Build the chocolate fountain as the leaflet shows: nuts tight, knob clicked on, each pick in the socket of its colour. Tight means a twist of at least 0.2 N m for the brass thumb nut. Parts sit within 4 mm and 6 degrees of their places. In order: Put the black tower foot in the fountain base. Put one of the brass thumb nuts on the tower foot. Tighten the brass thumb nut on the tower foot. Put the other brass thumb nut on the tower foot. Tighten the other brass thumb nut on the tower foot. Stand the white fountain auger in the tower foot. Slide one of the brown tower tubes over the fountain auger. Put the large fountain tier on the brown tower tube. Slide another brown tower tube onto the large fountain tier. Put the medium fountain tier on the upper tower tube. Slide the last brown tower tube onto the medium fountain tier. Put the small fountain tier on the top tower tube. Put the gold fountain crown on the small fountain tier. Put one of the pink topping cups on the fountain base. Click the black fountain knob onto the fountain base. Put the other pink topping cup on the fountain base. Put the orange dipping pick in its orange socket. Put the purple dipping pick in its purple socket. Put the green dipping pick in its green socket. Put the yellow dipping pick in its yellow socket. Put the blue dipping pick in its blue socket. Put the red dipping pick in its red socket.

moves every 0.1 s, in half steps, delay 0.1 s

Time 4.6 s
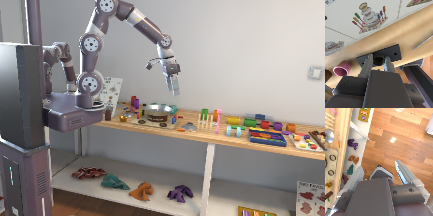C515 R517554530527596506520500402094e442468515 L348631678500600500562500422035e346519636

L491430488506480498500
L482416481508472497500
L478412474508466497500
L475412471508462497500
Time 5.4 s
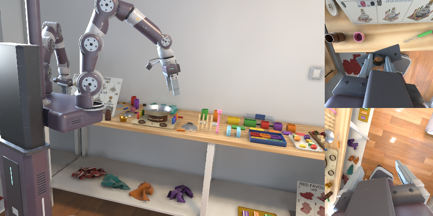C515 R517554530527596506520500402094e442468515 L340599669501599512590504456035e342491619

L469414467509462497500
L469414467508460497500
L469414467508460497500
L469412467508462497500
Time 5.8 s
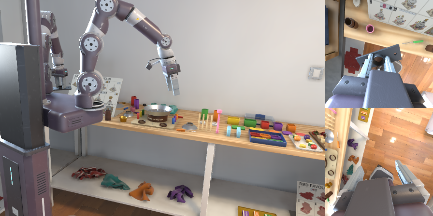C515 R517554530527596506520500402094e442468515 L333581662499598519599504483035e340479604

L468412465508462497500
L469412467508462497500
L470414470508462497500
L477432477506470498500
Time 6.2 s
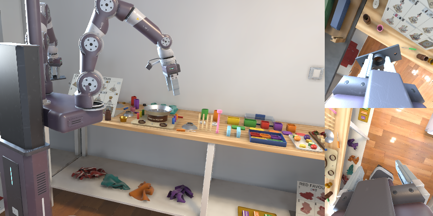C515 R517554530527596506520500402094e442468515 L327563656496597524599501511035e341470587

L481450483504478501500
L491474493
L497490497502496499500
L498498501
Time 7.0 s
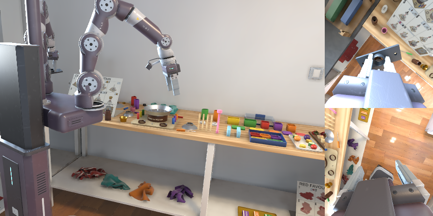C515 R517554530527596506521500402094e442468515 L324554653493596527597500524035e342468578

R500460500e503460501 L499458498e501460502
R499448498e500452500 L499448498e500454500
R499440498e497450499 L499440498e501450497
R499444498e497452499 L500444500e501452497
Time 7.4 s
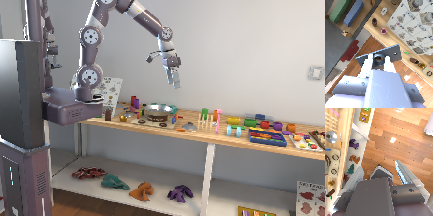C515 R517545530527596506521500402094e442461515 L324545653493596527597500524035e342460578

R499450498e500454500 L500452500e500454500
R499454498e502456499 L499454498e501454502
R500460500e504456501 L499460498e499454503
R500476500e507464502 L499474498e498464507
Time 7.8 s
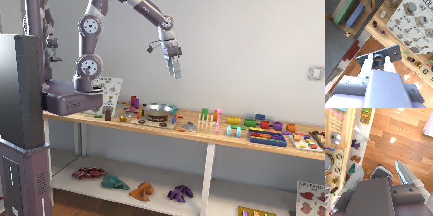C515 R517535530527596506521500402094e441451514 L324535653493596527597500524035e342450578

R499490498
hold
hold
hold
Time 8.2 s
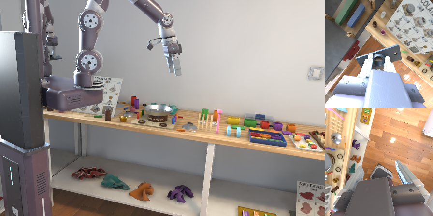C515 R517533530527596506521500402094e442446515 L324533653493596527597500524035e342446578

hold
B500501499
B500503494
B501506486
B501510478
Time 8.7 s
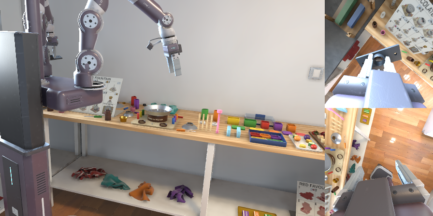C515 R517533529527596506520500402094e442446515 L325533653494596527597500523035e342446579

B501514470
B502518462
B503521454
B503524447
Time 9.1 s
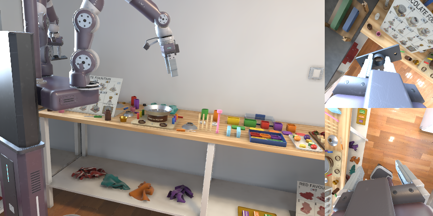C515 R513533521527596503512500401094e436446513 L331533661496596527599500515035e342446585

B503527441
B504530435
R498498501 B505533430
B505534425
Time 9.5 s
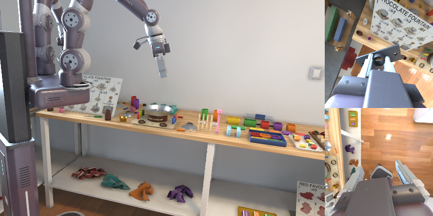C515 R502533505527596499495500400094e425446510 L347533674500596528600500498035e345446598

B506536421
B506537418
B506539417
B506539415
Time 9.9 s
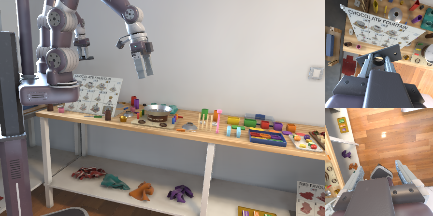C515 R484533489526596493472500404094e410446510 L371533688507596527597500476035e351446614

B506539414
B506539414
B506539415
B506538418
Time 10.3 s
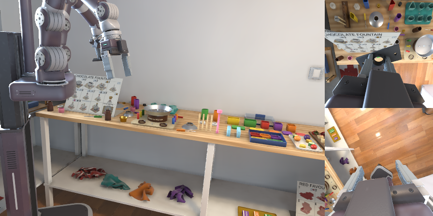C515 R463533476524596487452500412094e394446514 L396533695512596525589500455035e362446629

B506537420
B505535424
B505533428
B504531433
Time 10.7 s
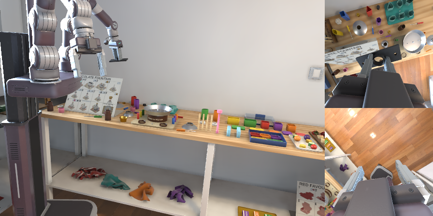C515 R435532468520596481430500428094e380446522 L428533697518596520574500433035e376446641

B504528438
B503525445
B503522452
B502519459
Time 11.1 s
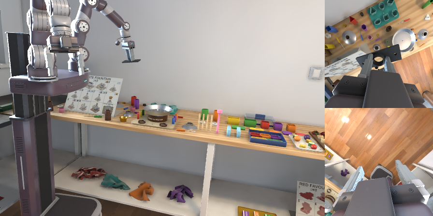C515 R416532467516596478420500441094e370446530 L448533694522596517562500422035e388446647

B502516466
B501512474
B501508482
B500504491
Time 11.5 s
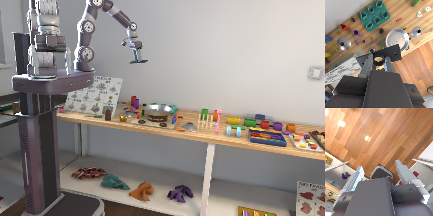C515 R403532468514596476413500451094e366446535 L462533689523596514552500415035e396446650

hold
hold
hold
hold
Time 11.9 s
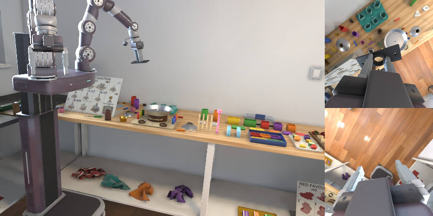C515 R401533468513596476412500452094e365446536 L464533688524596514551500414035e397446650

hold
hold
B501504502
B502508503
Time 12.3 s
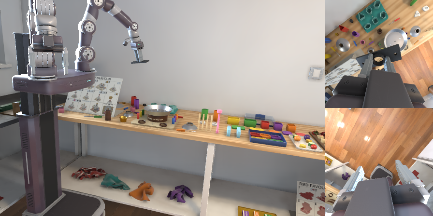C515 R401533468513596476412500452094e365446536 L463533688524596514551500414035e397446650

B502507503
hold
hold
hold
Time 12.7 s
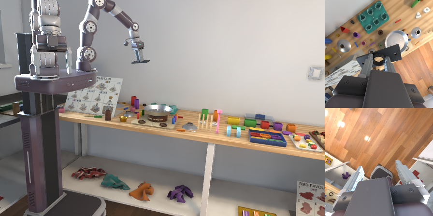C515 R404532471513596476412500452094e367446538 L464533692524596514551500414035e398446652

hold
hold
hold
L504510500
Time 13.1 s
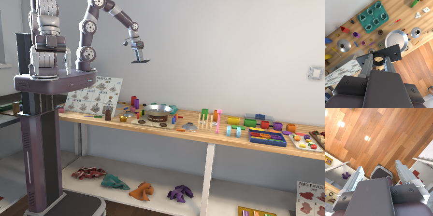C515 R403533470513596476412500452094e367446538 L464533691524596514551500414035e398446652

L510522494498498502500
L523546485496496504500
L537568478496494506500
L545584472494492506500
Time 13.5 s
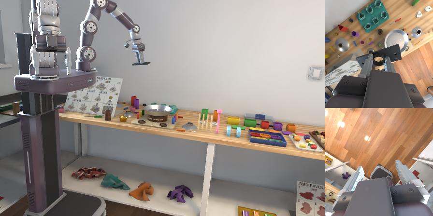C515 R403533470513596476412500452094e367446538 L466538690522597513553500415035e402447654

L549590470494492506500
L548594468492492506500
L548592468492492506500
L548592468494490506500
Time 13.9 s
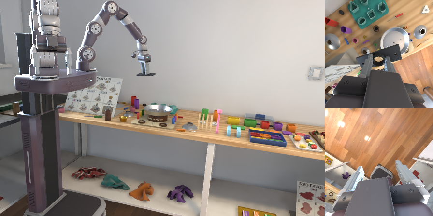C515 R404533470513596476413500452094e367446538 L476556684515598510558500418035e419455659

L549592470494490506500
L548594468492492506500
L548592468492492506500
L547592470494492506500
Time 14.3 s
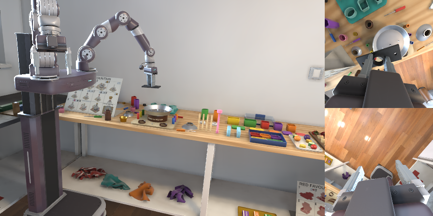C515 R404533470513596476413500452094e366446538 L487576677508599506563500422035e437468660

L545592470494492506500
L541584472494492504500
L533574478494492504500
L523560485496494502500
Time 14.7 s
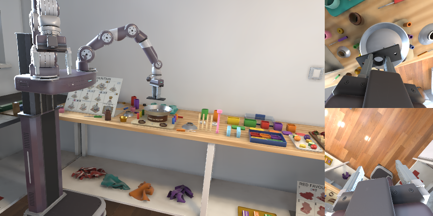C515 R404533470513596476413500452094e366446538 L496593671502600503567501426035e451486660

L514546489496496500500
L506530494498498500500
L500518498
hold
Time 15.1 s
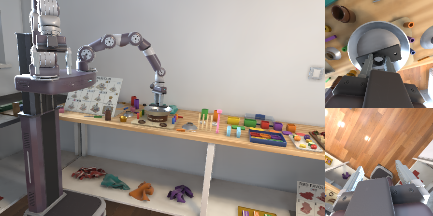C515 R404533470513596476413500452094e366446538 L500606668500600500570500428035e456497660

hold
hold
L498500500
L496504500
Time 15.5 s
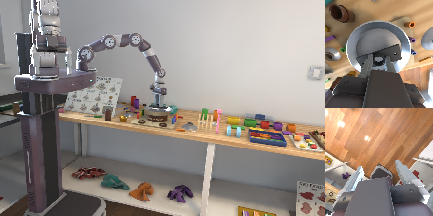C515 R404533470513596476412500452094e366446538 L500607668500600500570500428035e456497660

L494508498
L494510498
L496510498
L498510500
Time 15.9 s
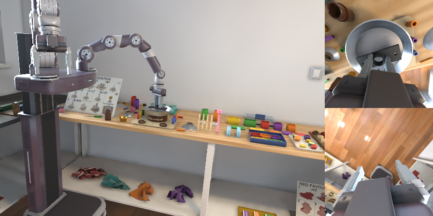C515 R404533470513596476412500452094e366446538 L500609668500600500570500428035e456499660

L498510500
L498508500
L498508500
L498510500
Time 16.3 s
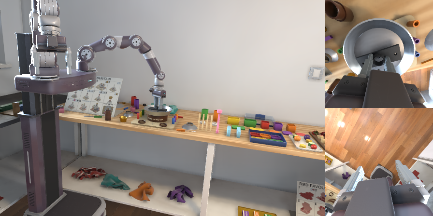C515 R404533470513596476412500452094e366446538 L500612668500600500570500428035e457501660

L498510500
L498510500
L498508500
L498508500
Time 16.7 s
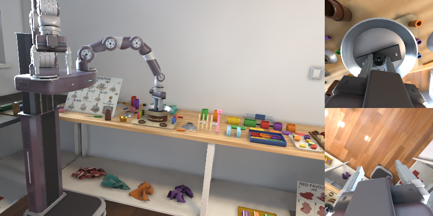C515 R404533470513596476412500452094e366446538 L500615668500600500570500428035e457503660

L498508500
hold
hold
L498500500500500500513
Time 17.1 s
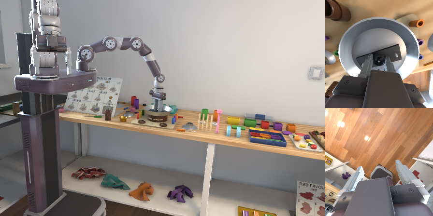C515 R404533470513596476412500452094e366446538 L500616668500600500570500428035e458504660

hold
hold
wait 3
R494506506502500502500 L498488500
R491518514506500504500 L498476500500498500500
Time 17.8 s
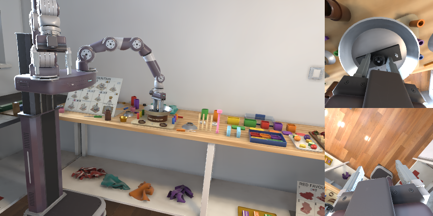C515 R404533470513596476412500452094e366446538 L500616668500600500570500428048e458504660

R479544531514500507500 L494464504500496500500
R470568545523500511500 L489456515500494500496
R465580554527500515500 L474450535500488500500
R467574554527500515500 L457450558500480500500
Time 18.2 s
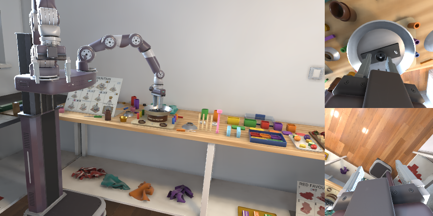C515 R400544477507599488412500452094e368447535 L498608670500600500572500431044e456499661

R476552539519500511500 L446462575500478500500
R485526523510500506500 L440478581500478500500
L438496585500476502500
L438512585500476502500
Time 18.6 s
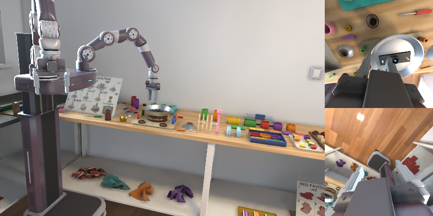C515 R395553484500600500413500452094e371450530 L487602686501600500582499443044e449490669

L440528583500476502500
R498500500 L444540577502478502500
R498500500 L447552571502478500500
L453558562502478500500
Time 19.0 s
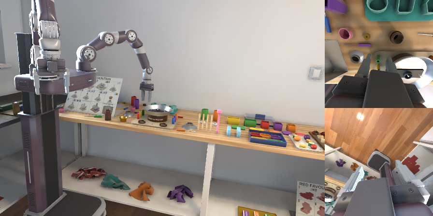C515 R396553485500600500412500452094e371450529 L477607701500600500590500456044e444492682

L458560552500480500500
L468556542502482500500
L477550529502486500500
L485542517502492500500
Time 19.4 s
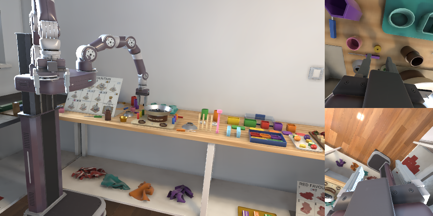C515 R396553485500600500412500452094e371450529 L468621713500600500596500471044e441502691

L492528506500496500500
L498516500
L498506500
hold
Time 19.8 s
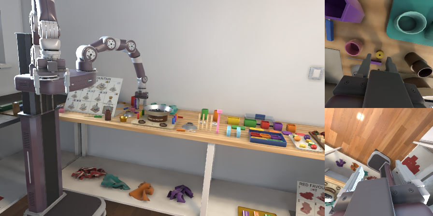C515 R396553485500600500412500452094e371450529 L467626714500600499596500474044e441508694

hold
hold
L502508500502508500500
L504518500502516498500
L504524500502516498500
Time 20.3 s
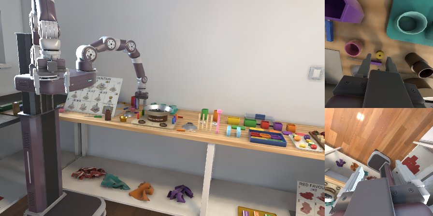C515 R396553485500600500413500452094e371450529 L467627715500600500596500472044e441509694

L500526500
L500522500500502500500
L498514500
L498506500
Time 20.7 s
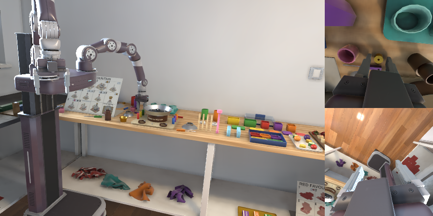C515 R396553485500600500413500452094e371450529 L468633715500600501594500465044e442515694

hold
hold
L498496498500500500477
hold
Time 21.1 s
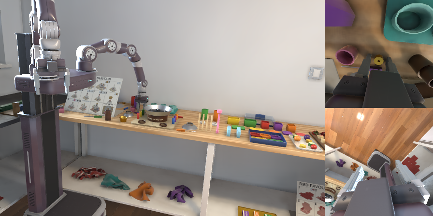C515 R396553485500600500412500452094e371450529 L468634715500600501594500465044e442516694

hold
hold
L498498500500500500494
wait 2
L498486500
L500472498500502500500
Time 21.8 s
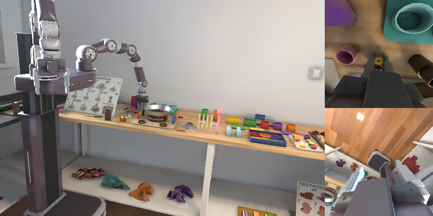C515 R396553485500600500413500452094e371450529 L468634715500600500594500465026e442516694

L502454492500510500500
L505438484500518500500
L511430473500526500500
L514430465500530500500
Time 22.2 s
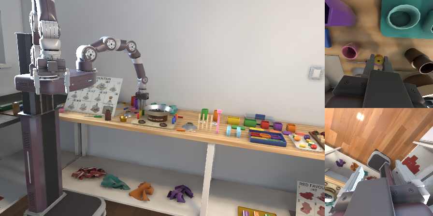C515 R396553485500600500412500452094e371450529 L468627714500600501592500461026e442507692

L518432455500534500500
L522434449498538500500
L525440441498538500500
L527444437500538500500
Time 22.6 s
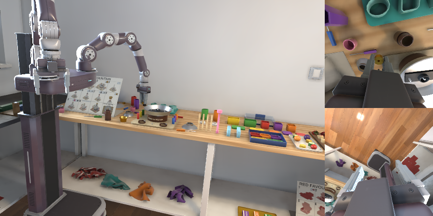C515 R396553485500600500412500452094e371450529 L472613706501600501581500441026e442495685

L529452431500538500500
L530460426498538500500
L532476422498538500500
L534490422498538500500
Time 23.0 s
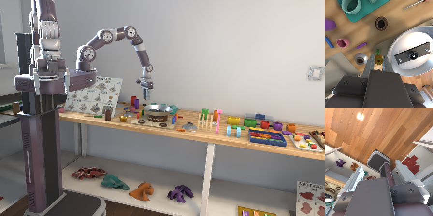C515 R396553485500600500412500452094e371450529 L478602692501600501561500421026e444486674

L532508424500538500500
L529522433500534500500
L520532451500528500500
L513534471498520498500
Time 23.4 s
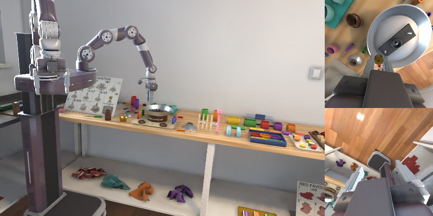C515 R396553484500600500413500452094e371450529 L485602677500600501537501407026e449487664

L505528488498510498500
L500516496
L498506500
L498500500500500500500
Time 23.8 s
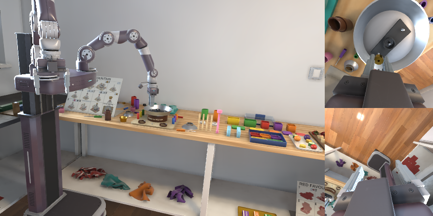C515 R396553485500600500413500452094e371450529 L487609671501600500526500403026e452492662

hold
hold
L498500500
L498506502
L498510504
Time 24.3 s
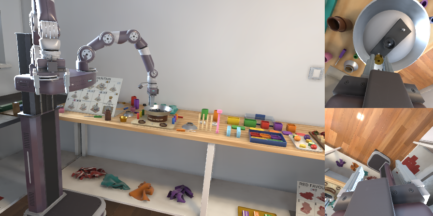C515 R396553484500600500412500452094e371450529 L487609671501600500526500403026e452493662

L498510504
L500508502
L498508500
L498510498
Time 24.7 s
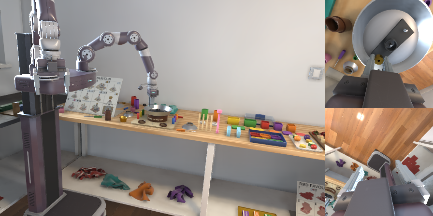C515 R396553485500600500412500452094e371450529 L488611672501600500526500403026e453495663

L498510498
L498510500
L498510502
hold
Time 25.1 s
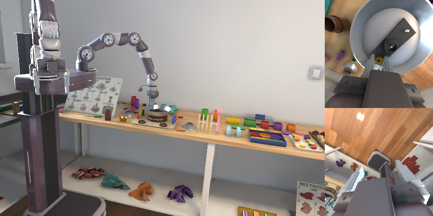C515 R396553484500600500413500452094e371450529 L487614671500600500526500403026e453497663

L498498500
hold
hold
hold
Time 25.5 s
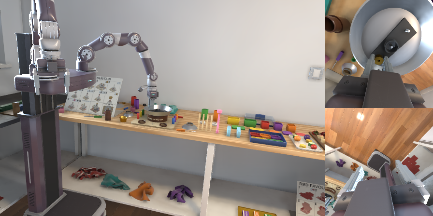C515 R396554484500600500412500452094e371450529 L487614671500600500526500403026e453497663

hold
hold
L500498500500546500490
L500498500500592500500
L500498500500610500500
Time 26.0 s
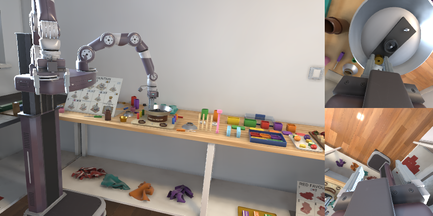C515 R396553484500600500413500452094e371450529 L487614671501600500523500403026e453497663

L500498500500612500500
L498498500500612500500
L498498500500612500500
L498498500500612500500
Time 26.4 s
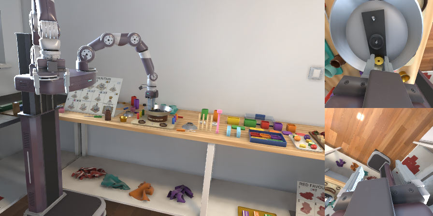C515 R396553485500600500413500452094e371450529 L488614672501600500438500421026e453497663

L498498498500614500500
L498498498500612500500
L498498498500612500500
L498498498500612500500
